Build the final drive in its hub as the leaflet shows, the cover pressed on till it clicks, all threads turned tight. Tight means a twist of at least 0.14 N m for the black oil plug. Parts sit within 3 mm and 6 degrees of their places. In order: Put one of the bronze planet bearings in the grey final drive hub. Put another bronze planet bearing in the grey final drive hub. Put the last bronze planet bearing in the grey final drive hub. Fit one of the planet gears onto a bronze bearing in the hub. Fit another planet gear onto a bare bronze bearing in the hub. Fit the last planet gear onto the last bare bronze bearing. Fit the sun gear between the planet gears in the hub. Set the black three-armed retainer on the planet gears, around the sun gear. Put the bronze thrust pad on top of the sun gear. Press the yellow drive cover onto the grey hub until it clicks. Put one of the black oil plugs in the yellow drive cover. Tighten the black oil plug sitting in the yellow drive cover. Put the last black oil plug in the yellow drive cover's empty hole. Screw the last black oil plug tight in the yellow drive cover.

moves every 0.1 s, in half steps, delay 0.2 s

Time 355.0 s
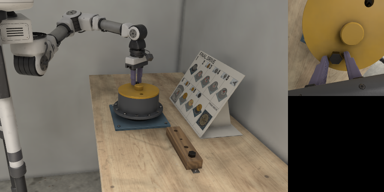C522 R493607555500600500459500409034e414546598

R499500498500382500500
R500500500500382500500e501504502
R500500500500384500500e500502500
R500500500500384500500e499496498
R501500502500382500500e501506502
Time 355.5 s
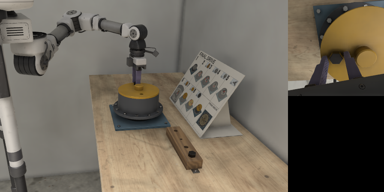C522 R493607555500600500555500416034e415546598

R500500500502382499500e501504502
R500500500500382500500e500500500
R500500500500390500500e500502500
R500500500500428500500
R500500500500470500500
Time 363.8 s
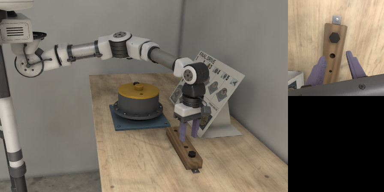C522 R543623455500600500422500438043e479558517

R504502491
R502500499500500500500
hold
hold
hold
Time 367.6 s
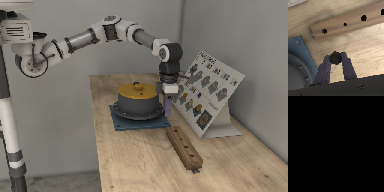C522 R522611489500600500521500402023e464546559

R470482552500460500500e469506550
R471482551498460501500
R471482551500460500500
R470482549500460500500e465504543
R470482549501460502500e466512542
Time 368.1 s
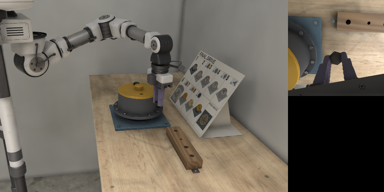C522 R515607502500600500553500415023e455544571

R470482549501460502500e463504540
R471482551500460500500
R469484550500460500500
R469488550500460500500e456500536
R470496549501460502500e462518538
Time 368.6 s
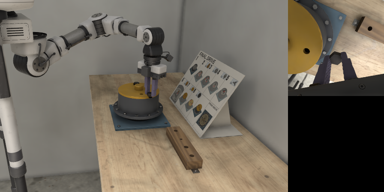C522 R507602514500600500579500439023e445544581

R474504547500462500500e463522537
R477508541500468500500
R483508530500476500500
R490506515501486502500
hold
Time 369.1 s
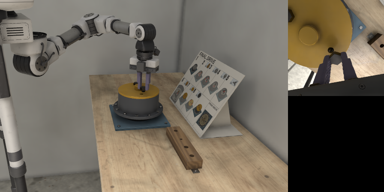C522 R500602525501600500594499466023e436546589

hold
R500500500
hold
R500502500
R500506500
R500510500
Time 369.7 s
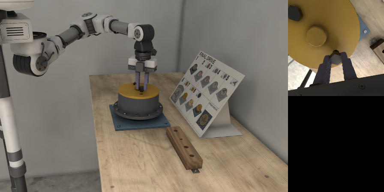C522 R499603527500600500596500470023e435546589

R500512500
R500514500
R500514500
R500512500499526498500
R500506500500570500500
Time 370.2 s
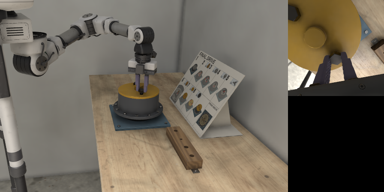C522 R499606527500600500596500470023e436547589

R500504500500606500500
R499504498498620501500
R499504498500622500500e508542507
R499504498500622500500
R499504498499624503500
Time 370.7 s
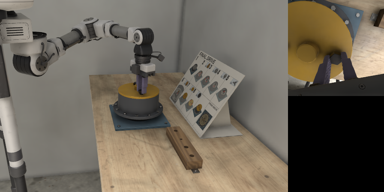C522 R499606527501600500536500407023e437554591

R499502498499624503500
R499502498501624502500
R499502498501622502500
R499502498501622502500
R499502498501622502500e500498500
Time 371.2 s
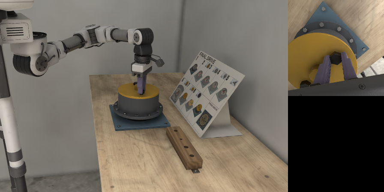C522 R499606527501600500445500416023e438561591

R499502498501624502500
R499502498501622502500
R499502498501622502500
R499502498501622502500e499488498
R499502498501622502500
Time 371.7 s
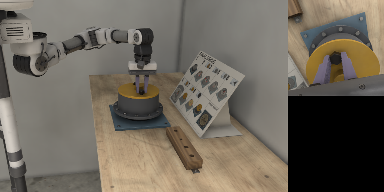C522 R499606527501600500400501505023e439563591

R499502498501622502500
R499502498501622502500e506516499
R499500498501622502500e499486498
R499500498501622502500
R500500500501622502500
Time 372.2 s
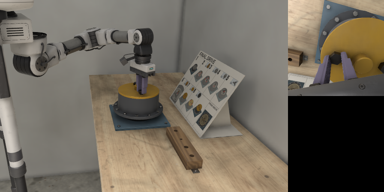C522 R499606527501600500454501589023e439562591

R500500500501622502500
R499500498501622502500
R499500498501596502500
R499500498500552500500
hold
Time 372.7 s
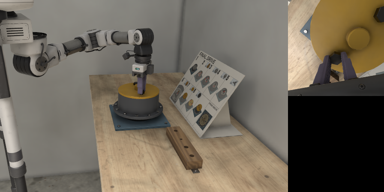C522 R499606527500600499553500585023e440566591

hold
hold
R499500498500500500511
hold
hold
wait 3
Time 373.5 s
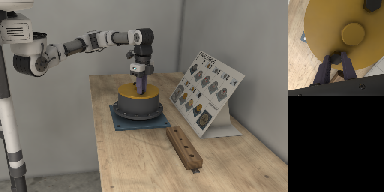C522 R499606526500600499556500583034e440566591

R501500502502476499500
R501500502502434499500
R500500500500398500500
R500500500498384501500
R500500500500382500500
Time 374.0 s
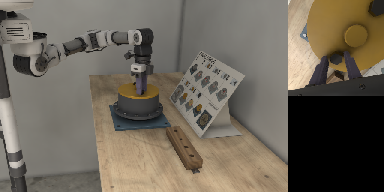C522 R499606527500600500530499595034e439564591

R501500502500382500500
R500500500500382500500
R500498500500382500500
R500498500500382500500
R500500500500384500500
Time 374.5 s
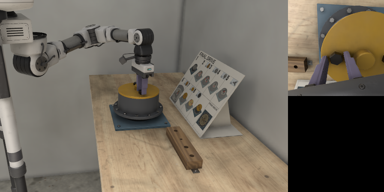C522 R499606527500600500435500576034e438557591

R500500500499384498500
R500500500500382500500
R500500500500382500500
R500500500500382500500
R500500500502384499500
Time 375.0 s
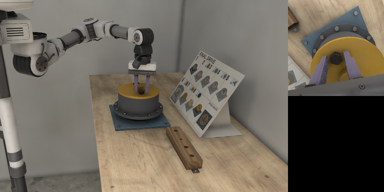C522 R499606527500600500401500486034e436550590

R500498500502384499500e496484498
R500498500500382500500e498496501
R500500500499382498500
R500502500499382498500e498502501
R499500498502384499500e500502500
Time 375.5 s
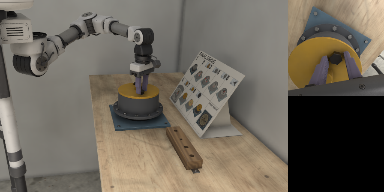C522 R499606527500600500459500409034e435545589

R500500500500382500500e501506502
R501498502500382500500e500500500
R500500500500382500500
R500500500500384500500e501504502
R500500500500384500500e501504502
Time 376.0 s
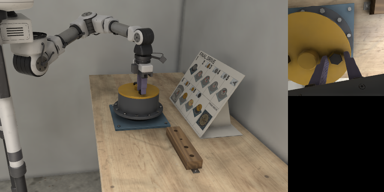C522 R499606527500600500555500416034e435545589

R500500500500382500500e500500500
R500500500502406499500e499494498
R500498500502450499500
R500500500500484500500
hold
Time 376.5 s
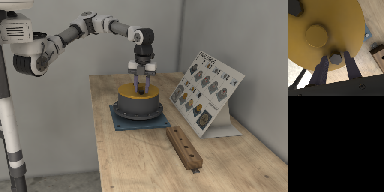C522 R499606526500600500600500493034e435545589

R500500500500500500479
hold
hold
hold
hold
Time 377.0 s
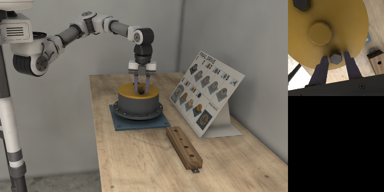C522 R499606527500600500600500494025e435545589

hold
R500500500500526500500
R500500500500568500500
R500500500500602500500
R500500500498616501500
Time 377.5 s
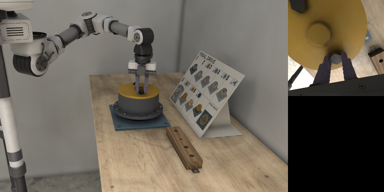C522 R499606527500600500597500475023e435546589

R500500500498620501500e510540506
R499500498500620500500
R499500498500618500500
R499500498501618502500
R500500500501618502500
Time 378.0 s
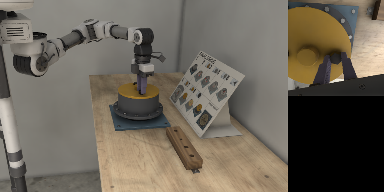C522 R499606527500600500530500405023e437555591

R500500500501620502500
R499500498500620500500e508534502
R499500498500618500500
R501500497501618502500e506512499
R499500498501618502500e499488498
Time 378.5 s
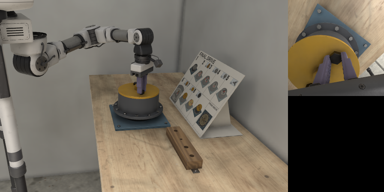C522 R499606527500600500435500424023e439562591

R499500498501620502500
R499500498500620500500
R499500498498618501500e502504499
R499500498499618503500e499486498
R499502498501618502500
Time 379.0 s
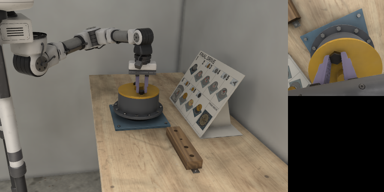C522 R499606527500600500401500515023e439562591

R499500498501620502500
R499500498501620502500e505506497
R499500498501618502500e499488498
R499500498501618502500
R499500498501618502500
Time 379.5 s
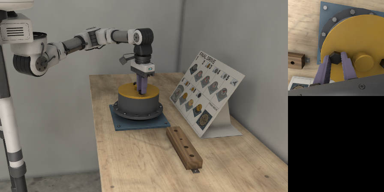C522 R499606527501600500461500592023e439562591

R499500498501620502500
R499500498501620502500
R499500498501596502511
R499500498501552502500
R499500498501518502500
